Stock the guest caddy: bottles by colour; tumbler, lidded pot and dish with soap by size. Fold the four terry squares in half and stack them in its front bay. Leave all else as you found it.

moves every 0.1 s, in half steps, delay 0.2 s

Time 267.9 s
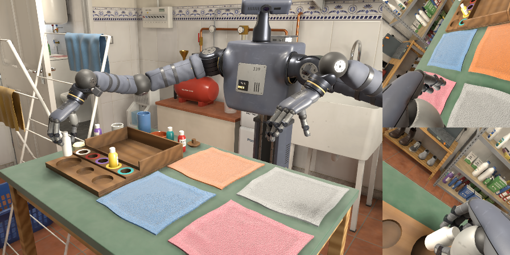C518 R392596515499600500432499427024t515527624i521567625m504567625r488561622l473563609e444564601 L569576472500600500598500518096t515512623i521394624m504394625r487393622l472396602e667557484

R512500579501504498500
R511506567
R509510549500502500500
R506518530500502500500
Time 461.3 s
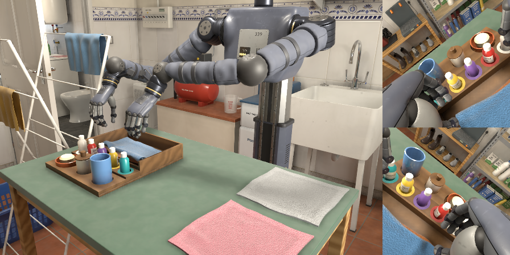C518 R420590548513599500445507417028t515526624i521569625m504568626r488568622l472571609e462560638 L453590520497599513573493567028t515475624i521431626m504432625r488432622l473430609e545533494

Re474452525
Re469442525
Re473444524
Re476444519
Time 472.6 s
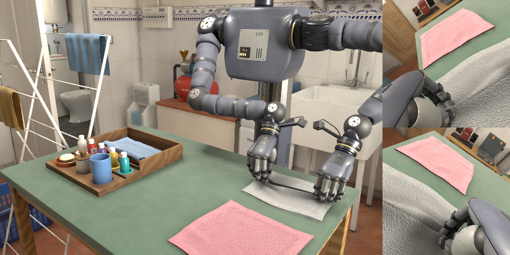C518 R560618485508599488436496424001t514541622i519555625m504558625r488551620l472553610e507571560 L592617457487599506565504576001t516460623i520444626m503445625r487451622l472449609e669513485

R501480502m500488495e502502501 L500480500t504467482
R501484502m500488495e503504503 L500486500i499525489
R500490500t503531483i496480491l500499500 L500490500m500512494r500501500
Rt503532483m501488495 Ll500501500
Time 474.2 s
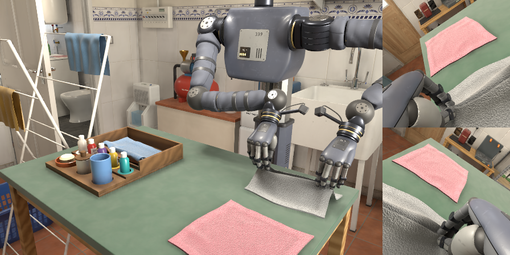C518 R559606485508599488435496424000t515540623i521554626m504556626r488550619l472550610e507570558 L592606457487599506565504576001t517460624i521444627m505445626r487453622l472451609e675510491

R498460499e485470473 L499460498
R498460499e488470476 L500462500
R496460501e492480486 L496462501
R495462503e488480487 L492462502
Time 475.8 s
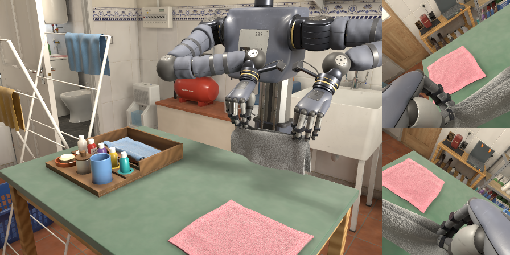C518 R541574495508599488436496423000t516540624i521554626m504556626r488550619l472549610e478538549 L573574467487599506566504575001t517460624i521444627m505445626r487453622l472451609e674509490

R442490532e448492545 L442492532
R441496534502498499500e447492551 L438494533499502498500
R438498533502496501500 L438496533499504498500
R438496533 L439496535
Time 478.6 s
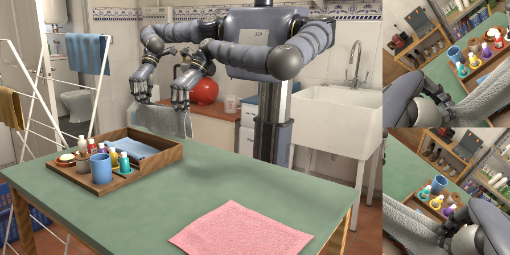C518 R455569551509599493443499418000t516540624i521554626m504556626r488550619l472549610e451513655 L488569524492599507572501569001t517460624i521444627m505445626r487453622l472451609e561526474

R450500540 L450500540
R448500540 L450500540500502500500
R452502537 L454502537
R459506533502498499500 L461504533502500499500
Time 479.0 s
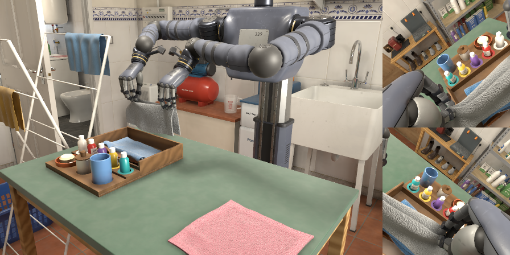C518 R444569560509599494444500417000t516540624i521554626m504556626r488550619l472549610e457509664 L477569532493599507573501568001t517460624i521444627m505445626r487453622l472451609e551525484

R471512524 L471510524503500497500
R483518515504500499500 L483518515e488504518
R492522508505500497500 L493524506503500497500e496504507
R499522502 L499522502505500497500
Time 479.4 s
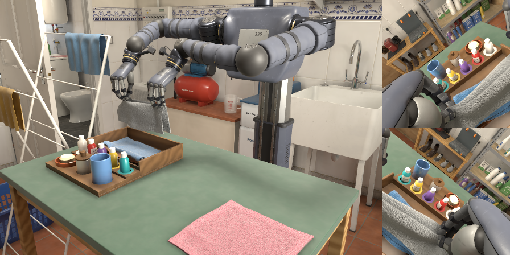C518 R435570567509599495445501417000t516540624i521554626m504556626r488550619l472549610e461507668 L468570539494599508574499568001t517460624i521444627m505445626r487453622l472451609e543526492

R502518499504500499500 L500518500
R502512499 L502512499502500499500
R500506500 L502506499
R500502500499500498500
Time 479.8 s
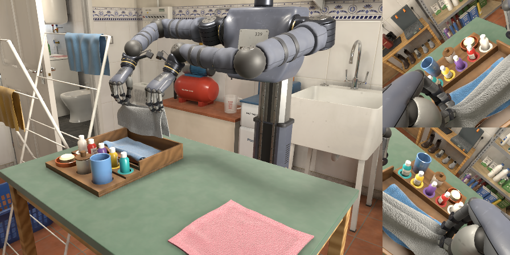C518 R434575569511599498445504417000t516540624i521554626m504556626r488550619l472549610e460507666 L466575541496599511574495568001t517460624i521444627m505445626r487453622l472451609e543528494

hold
hold
hold
hold
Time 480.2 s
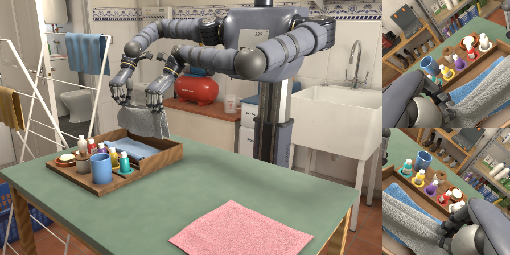C518 R434576569512599498445505417000t516540624i521554626m504556626r488550619l472549610e459508666 L467576541496599511574495568001t517460624i521444627m505445626r487453622l472451609e543528493

hold
hold
hold
hold
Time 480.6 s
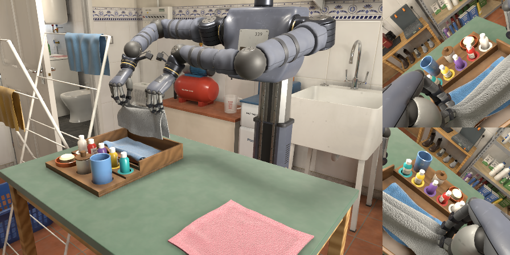C518 R434576569512599498445505417000t516540624i521554626m504556626r488550619l472549610e459508666 L467576541496599511574495568001t517460624i521444627m505445626r487453622l472451609e543528493

hold
hold
hold
R499502498 L499504498
R497504497 L497506497
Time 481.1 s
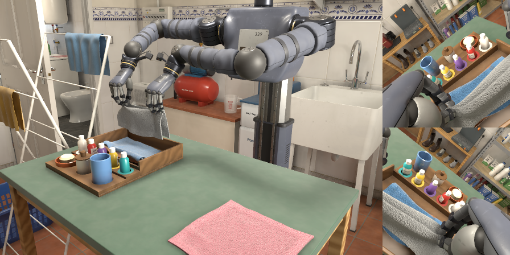C518 R434576569512599498445505417000t516540624i521554626m504556626r488550619l472549610e459508666 L467576541496599511574495568001t517460624i521444627m505445626r487453622l472451609e543528493

R497510495 L497510495
R496516493 L496514493
R497518495 L496518493
R497518497 L497518495
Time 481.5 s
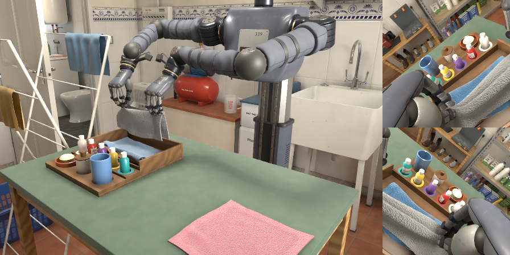C518 R433578568512599498445505417000t516540624i521554626m504556626r488550619l472549610e459508665 L466578540496599511574495567001t517460624i521444627m505445626r487453622l472451609e543529494

R500518500 L500518500
R503516503 L505518503
R506512507 L508514508501500498500
R509510510502500499500 L509510510
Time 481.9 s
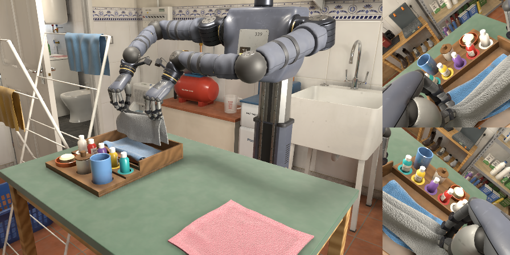C518 R433582568512599498445505417000t516540624i521554626m504556626r488550619l472549610e457509664 L465582540496599511574495568001t517460624i521444627m505445626r487453622l472451609e544531494

R512508513 L511506512501500498500
R512506513503500497500 L512506513
R512504513 L512506513502500499500
R511506512t504535481 L511506512503500497500
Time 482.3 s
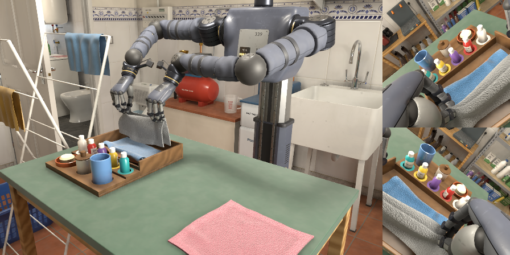C518 R435584570513599499445506417000t516540624i521554626m504556626r488550619l472549610e458509665 L467584542498599512573493568001t517460624i521444627m505445626r487453622l472451609e544533494

R508508508502500499500 L508508508
R505510505503500497500 L506508507e505516503
R503510503 L503510503502500499500e507520502
R501510502 L502510499503500497500e507520502
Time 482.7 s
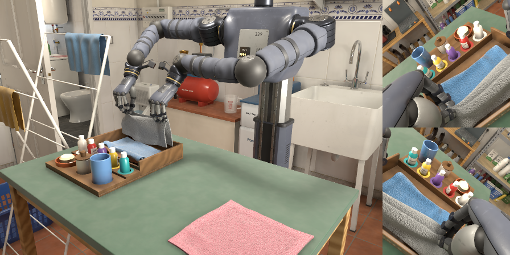C518 R437586572514599501445509417000t516540624i521554626m504556626r488550619l472549610e459508666 L469586544499599514573491567001t517460624i521444627m505445625r487453622l472451609e544534495

R500508500502500499500 L501508498e505514503
R502506499 L502506499
hold
hold
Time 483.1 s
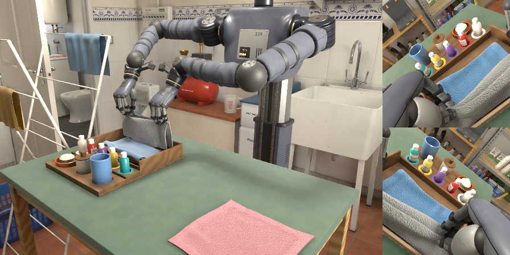C518 R437588573515599502445510417000t516540624i522554626m504556626r488550619l472549610e459508665 L470588545500599515573489567001t517460624i521444627m505445625r487453622l472451609e545539496

hold
hold
hold
hold
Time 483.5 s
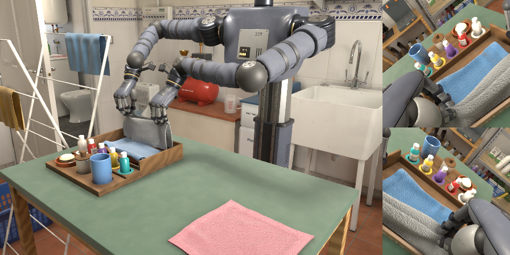C518 R437588573515599502445510417000t516540624i522554626m504556626r488550619l472549610e458508665 L470588545500599515573489567001t517460624i521444627m505445625r487453622l472451609e545539496

hold
R498500499 L497500497
R495502495 L497502495
R493504489501500498500 L493504489502500499500
R490506486503500497500 L490506486503500497500
R486508485503500497500 L487508483505500497500
R485508483503500497500 L485510483505500497500
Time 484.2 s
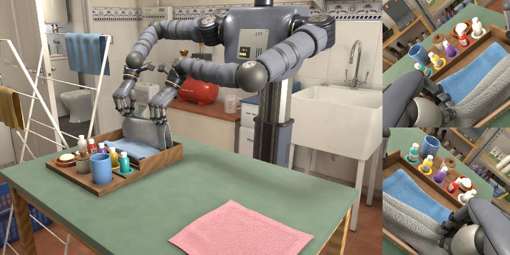C518 R436589572516599503445511417000t516540624i521554626m504556626r488550619l472549610e457509664 L469589544500599516573489567001t517460624i521444627m505445625r487453622l472451609e546539496

R485512481505500497500 L485512481503500497500i498525489
R485514481505500497500 L485514483503500497500
R485516481503500497500m501487494 L485516481505500497500
R485518481505500497500 L485518481505500497500m499512494
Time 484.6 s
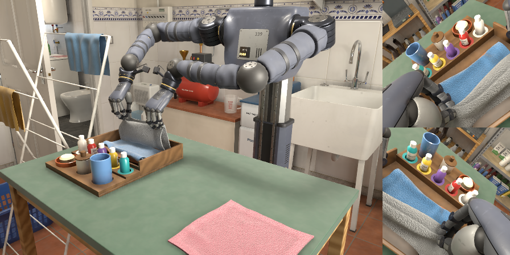C518 R433591568519598506445515418000t516540624i521554626m504556626r488550619l472549610e454513659 L466591540503598519573485567001t517461624i521445627m505445625r487453622l472451609e546539496

R485518481505500497500 L485518481503500495500
R483518482505500497500 L485518481505500495500
R483518484505500497500e484508469 L485520481505500497500
R485520481503500497500 L485520481505500497500i497525488m502511495
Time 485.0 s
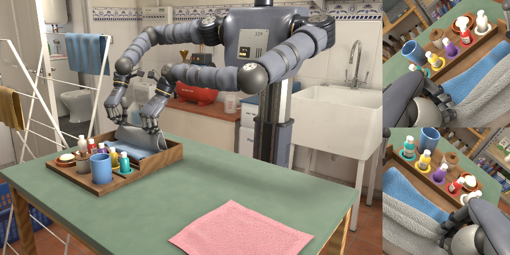C518 R430595564521597509446520418000t516540624i521554626m504556626r488550619l472549610e451517653 L462595536506597522572480566000t517461624i522445627m503446625r487453622l472451609e546540497

R484518479503500497500 L485520481505500497500
R485520483505500497500 L484520479503500497500
R485518483505500497500 L485518481503500497500
R485520483505500497500 L485518483503500497500
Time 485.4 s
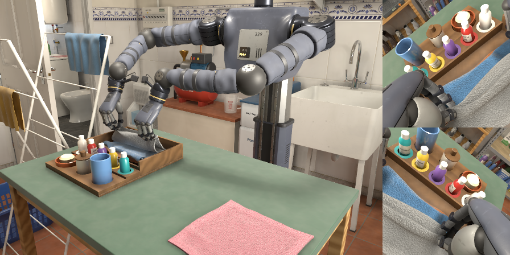C518 R426599560524596513446524419000t516540624i521554626m504556626r488550619l472549610e447519646 L459599532509596526572475565000t518461624i522445627m504447625r487453622l472451609e545542498

R485520483503500497500 L485518483503500497500
R485518483503500497500 L487518483503500497500
R485516483503500497500 L487516483505500497500
R487514483503500497500 L488516485
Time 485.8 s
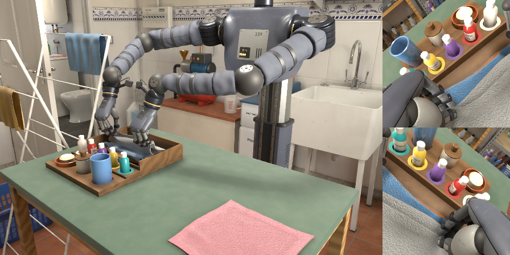C518 R423604556527595516447528420000t516540624i521554626m504556626r488550619l472549610e445522640 L455603528512595529571472564000t518461624i522445627m505447625r487453622l472451609e544542501

R488512485503500497500 L488514485503500497500t502463480
R488510487503500497500 L488510487503500497500
R491510488503500497500 L491508488503498497500
R491508490503500497500 L493508489503498497500e490490511
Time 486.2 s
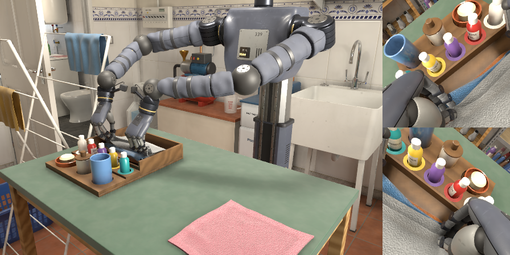C518 R420607552529594519448532421000t516540624i521554626m504555626r488550619l472549610e444525633 L453607525514594532571468563000t518462624i522446627m505447625r487453622l472451609e542543505

R494504493 Le492484502
hold
Le495484495
R499502498 L499502498
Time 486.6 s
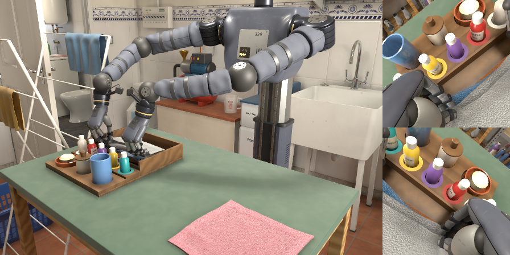C518 R418609550532593521449535422000t516540624i521554626m504555626r488550619l472549610e443527629 L451609523516593534569465563000t518462624i522446627m505447625r487453622l472451609e540540507

R497502497502500499500 L497502495
R497502497
hold
hold
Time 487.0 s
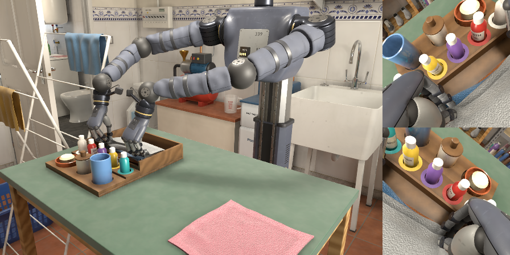C518 R418609550532593521449535422000t516540624i521554626m504555626r488550619l472549610e443527628 L451609522515593534569465563000t518462624i522446627m505447625r487453622l472451609e539538507

hold
hold
Rm500494496r499506502l500503500
Rm500508500r500508500l499506500
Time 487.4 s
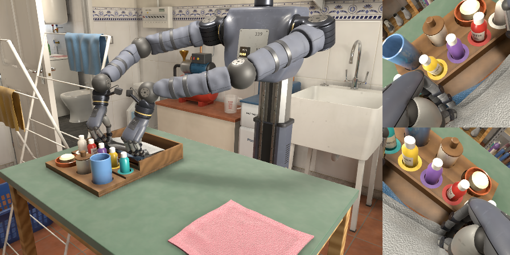C518 R418609550532592521449535422000t516540624i521554626m504555626r488550619l472549610e443527628 L451609522515593534569465563000t518462624i522446627m505447625r487453622l472451609e539538507

Rr501508500l499506500
Rm501508499r501509500l500506500
Rm501507500r500511502l500507500
Rm500505499r499511502l500508500
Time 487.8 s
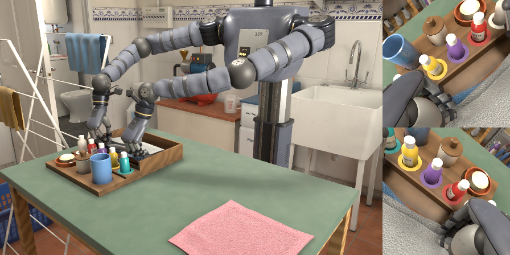C518 R418609550532592521449536422000t515543623i521555627m503562626r488557620l471554609e443527628 L451609522516593534569465563000t518462624i522446627m505447625r487453622l472451609e539538507

Rr499509501l500509500
Rl501510500
Rl501511500
hold
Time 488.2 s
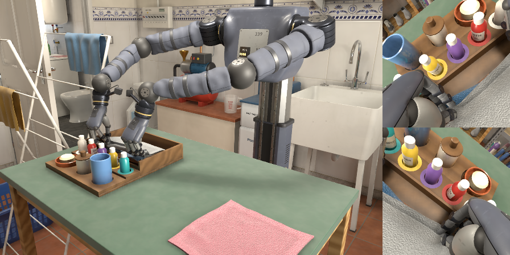C518 R418609550532592521449536422001t513547622i522556627m504569625r488570622l471563609e443527628 L451609522515593534569465563000t518462624i522446627m505447625r487453622l472451609e539538507

hold
hold
hold
hold
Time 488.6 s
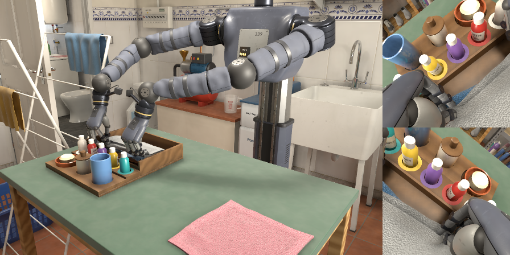C518 R418609550532592521449536422000t511552619i522556627m504571625r488572622l472573609e443527628 L451609522515593534569465563000t518462624i522446627m505447625r487453622l472451609e539538507

hold
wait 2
R501498502 L502498499
R501494502 L502494499
R501488502499500502500 L502490501
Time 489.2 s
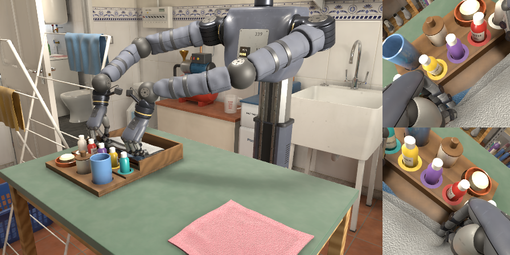C518 R418609550532592521449536422000t511557617i521552626m504572626r488572622l472574609e443527628 L451609522515593534569465563000t518462624i522446627m505447625r487453622l472451609e539538507

R503486503 L504486501
R505484503498500501500 L504484501498500501500
R503482503498500501500 L502484501
R501482504 L502484501499500502500
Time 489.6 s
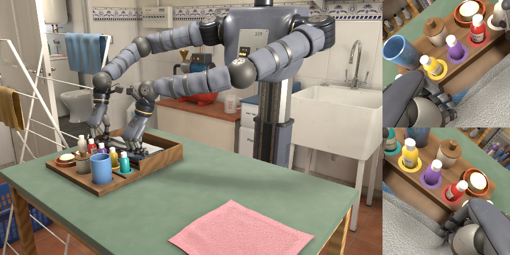C518 R418607550531593521448534422000t511557617i521552626m504572626r488572622l472574609e443526629 L451607523515593534569465563000t518462624i522446627m505447625r487453622l472451609e539538506

R503486503499498502500 L505484503499502502500
R502488501 L504488501498502501500
R501492502498500501500 L502492499
hold
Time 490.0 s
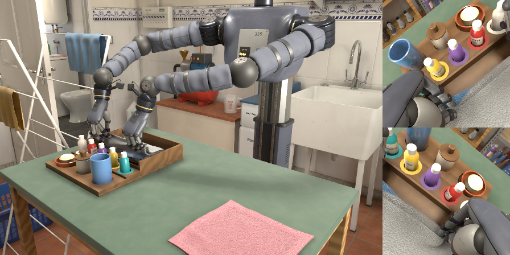C518 R419604551530593520448533421000t511557617i521552626m504572626r488572622l472574609e443525632 L451603523514593533570467563000t518462624i522445627m505447625r487453622l472451609e540537503

hold
R500500500
L502500499
Rm500494499r500493500l500494500
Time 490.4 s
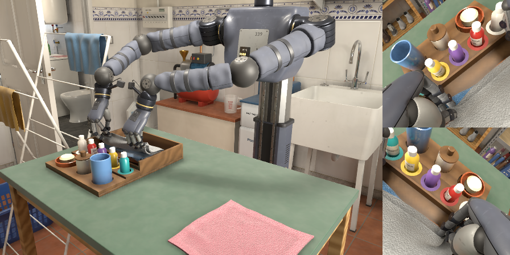C518 R419603551530594519448532421000t511557617i521552626m504572626r488572622l472574609e443524633 L451603523514594532570468563000t518461624i522445627m505447625r487453622l472451609e540536503

Rm500488498r500492500
Rm500487497
Rm501486496
Rm501486495
Rm501486495
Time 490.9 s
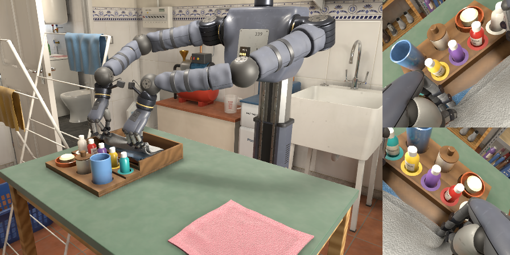C518 R419603551530594519448532421000t511557617i521552626m503569627r487565622l472568610e443524633 L452603523514594532570468563000t518461624i522445627m505447625r487453622l472451609e540536503

hold
Rm501486495
Rm501485494
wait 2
R501496502 L502496501
R503490503 L502492501498500501500
R505482505499500502500 L505484503497500503500e501490487
R506478507497500503500 L508478506497500503500e504484483
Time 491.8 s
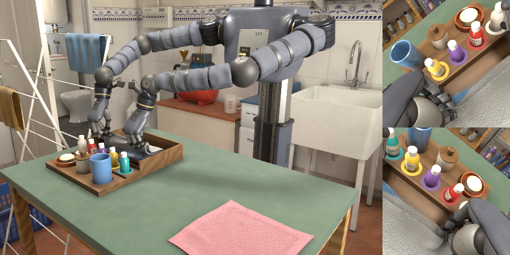C518 R419602551530594519448532421000t511557617i521552625m504568627r488564622l472568609e443524633 L452602524514594532570468563000t518461624i522445627m505447625r487453622l472451609e540536503

R506474509495500503500 L508474506497500503500
R509474510 L508474506497500503500
R509474510497500503500 L508474506497500503500
R509472510497500503500 L508474508497500503500
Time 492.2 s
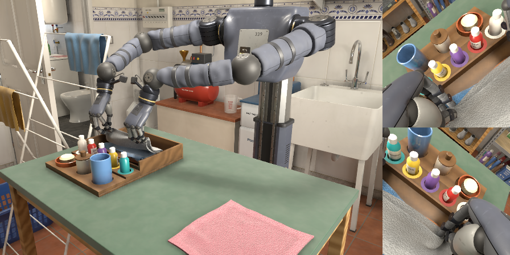C518 R420597553527595516447529420000t511557617i521552626m504568627r488564622l472568609e444522637 L453597525512595529571472564000t518461624i522445627m505447625r487453622l472451609e541533500

R512472513495500503500 L509474510497500503500
R514474515495500503500 L511474512497500503500
R515476517495498503500 L514476513495500503500
R515476517497498505500 L514476515495500503500
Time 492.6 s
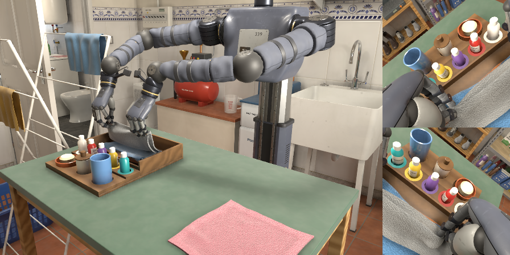C518 R422592555525596513446525419000t511557617i521552626m504568627r488564622l472568609e446520642 L454592527509596527572475565000t518461624i522445627m505447625r487453622l472451609e542531497

R515476519497500505500 L514476515495500503500
R515476519495500503500 L514476515495500503500
R515476519495500503500 L515478517497500503500
R518478520495500503500 L515480517497500503500e504486491
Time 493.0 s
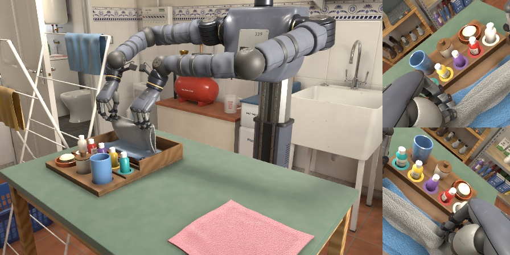C518 R425587559521597510446520418000t511557617i521552626m504568627r488564622l472568609e448517648 L457586530506597522572480566000t518461624i522445627m505447626r487453622l472451609e543529495

R518482520495500503500 L517484518495500503500e500486494
R518486520497500503500 L520486520495500503500e501490496
R518490520497500503500 L518488520497500503500
R518490522497500503500 L517490518497500503500
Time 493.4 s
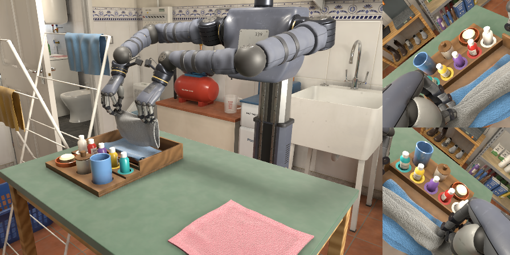C518 R429582563519598506445516418000t511557617i521552626m504568627r488564622l472568609e452514655 L460582534503598519573485567000t518461624i522445627m505447626r487453622l472451609e543526493

R520492520497500503500 L517492518497500503500
R517492518497500503500 L517492516497500503500e504512499
R512494513496498501500 L512494513e504518501
R506496509498498501500 L508496508498500501500e501514504
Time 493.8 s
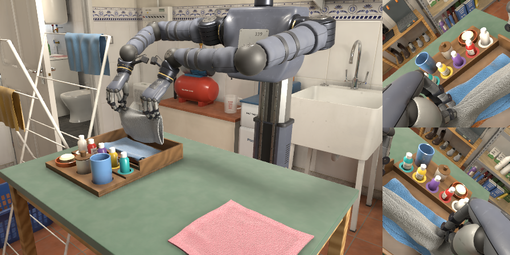C518 R433580567516599503445512417000t511557617i521552626m504568627r488564622l472568609e455511661 L464580538501599516573488567000t518461624i522445627m505447626r487453622l472451609e543526493

R503498503 Le501508502
hold
hold
hold
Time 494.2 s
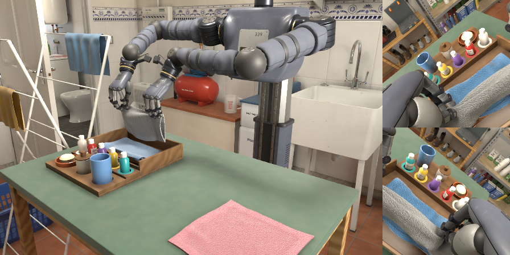C518 R434580569515599502445511417000t511557617i521552626m504568627r488564622l472568609e457509664 L465580539500599515573490567000t518461624i522445627m505447626r487453622l472451609e543529493

hold
hold
hold
hold
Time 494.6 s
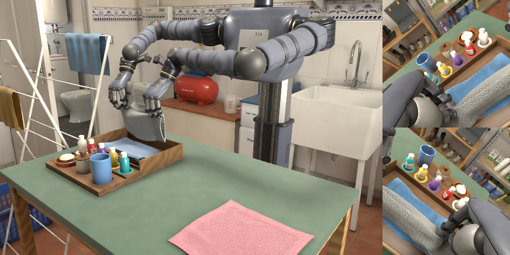C518 R434580569515599502445511417000t511557617i521552626m504568627r488564622l472568609e457510664 L465580539500599515573490567000t518461624i522445627m505447626r487453622l472451609e543529493

hold
hold
hold
hold
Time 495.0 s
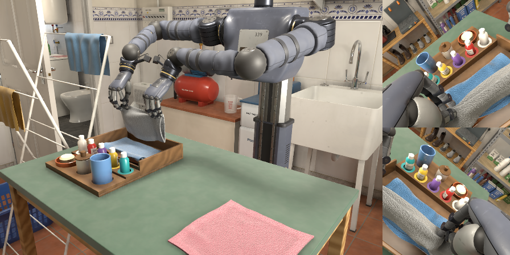C518 R434580569515599502445511417000t511557617i521552626m504568627r488564622l472568609e457510664 L465580539500599515573490567000t518461624i522445627m505447626r487453622l472451609e543529493

hold
hold
hold
hold
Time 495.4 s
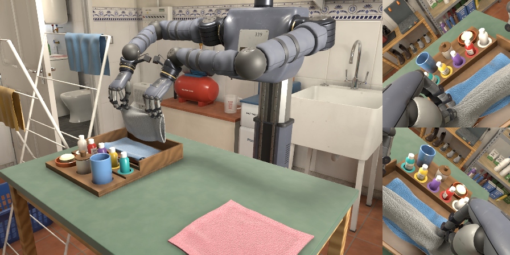C518 R434580569515599502445511417000t511557617i521552626m504568627r488564622l472568609e457510664 L465580539500599515573490567000t518461624i522445627m505447626r487453622l472451609e543529493

hold
hold
hold
R501502502 L502502501
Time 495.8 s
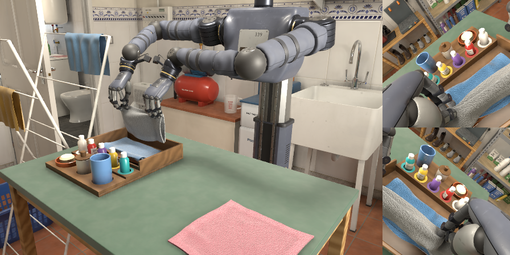C518 R434580569515599502445511417000t511557617i521552626m504568627r488564622l472568609e457510664 L465580539500599515573490567000t518461624i522445627m505447626r487453622l472451609e543529493

R503504505 L505504503
R506508507 L506508507
R509512510 L508514508
R509516512 L511516510
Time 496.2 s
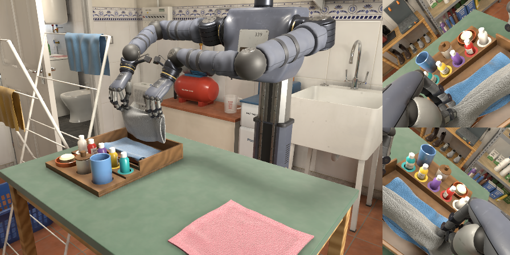C518 R434580569515599502445511417000t511557617i521552626m504568627r488564622l472568609e458509664 L466580540500599515573490567000t518461624i522445627m505447626r487453622l472451609e543529493

R509516510 L511516510
R508516508 L508516506
R505516505 L505516505e505522505
R503516503502500499500 L503516503502500499500e507526504
